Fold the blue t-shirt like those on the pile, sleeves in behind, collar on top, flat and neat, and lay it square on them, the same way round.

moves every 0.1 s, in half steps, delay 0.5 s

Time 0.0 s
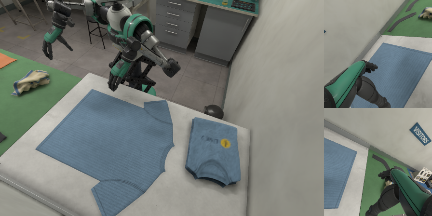C555 R368637435500600499431500428096t515488623i521606624m504606625r487607622l472604602e338610523 L451653400500600500570500571096t515512623i521394624m504394625r487393622l472396602e526660444

hold
B500502502
B499508506
B497515512
B495523518
B493530524
B492536529
B491540533
B490545536
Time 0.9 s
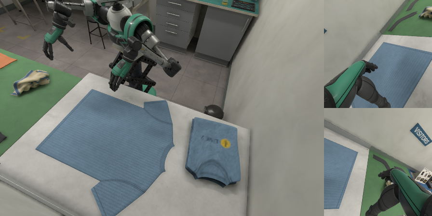C555 R371637433501600499432500427096t515488623i521606624m504606625r487607622l472604602e341610519 L455653399501600500569500572096t515512623i521394624m504394625r487393622l472396602e531660444

B489548539
B489550541
B488550541
B488550540
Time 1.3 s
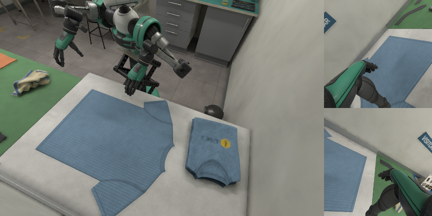C555 R393637419500600499438500421096t515488623i521606624m504606625r487607622l472604602e355610503 L480653392501600500563500578096t515512623i521394624m504394625r487393622l472396602e551660444

B489548539
B491545536
B491540533
B492535528
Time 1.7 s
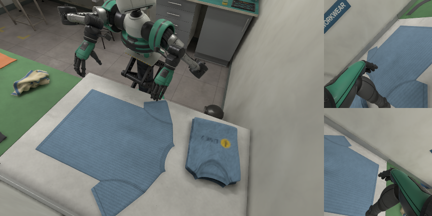C555 R430637401500600499449500414096t515488623i521606624m504606625r487607622l472604602e378610482 L520653386500600500552500585096t515512623i521394624m504394625r487393622l472396602e579660446

B494529523
B496522517
R494500501 B497514512
L494498501
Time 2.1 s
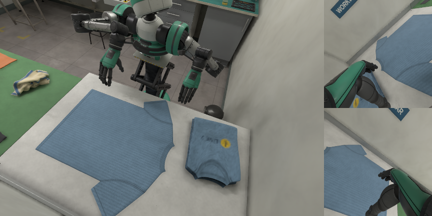C555 R457637392500600499457500410096t515488623i521606624m504606625r487607622l472604602e401610465 L548653385500600500544500590096t515512623i521394624m504394625r487393622l472396602e604660451

hold
hold
hold
hold
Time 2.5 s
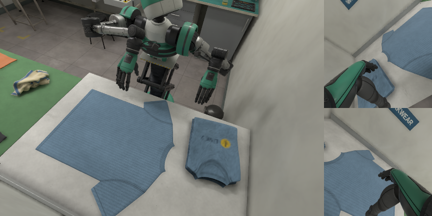C555 R474637387500600499462500407096t515488623i521606624m504606625r487607622l472604602e413610458 L564653386500600500539500592096t515512623i521394624m504394625r487393622l472396602e617660455

hold
hold
hold
hold
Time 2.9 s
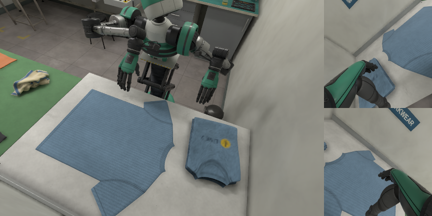C555 R473637388501600499462500407096t515488623i521606624m504606625r487607622l472604602e413610458 L564653386501600500539500592096t515512623i521394624m504394625r487393622l472396602e617660455

B493497500
B480491501
B467484501
B457479501
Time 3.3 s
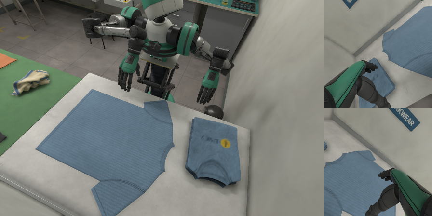C555 R473637388500600499462500407096t515488623i521606624m504606625r487607622l472604602e413610457 L564653386500600500539500592096t515512623i521394624m504394625r487393622l472396602e617660455

B450476501
B450476501
B456479500
B466484500
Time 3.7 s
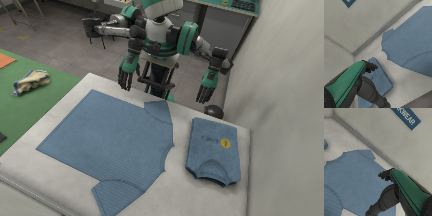C555 R474638394500600500462500407096t515488623i521606624m504606625r487607622l472604602e413610466 L564654393500600501539499592096t515512623i521394624m504394625r487393622l472396602e617660463

B480491500
hold
hold
hold
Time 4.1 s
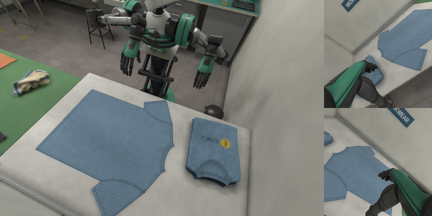C555 R472636419500600499463499407096t515488623i521606624m504606625r487607622l472604602e412610488 L563652418500600499539500592096t515512623i521394624m504394625r487393622l472396602e616660486

hold
hold
hold
hold
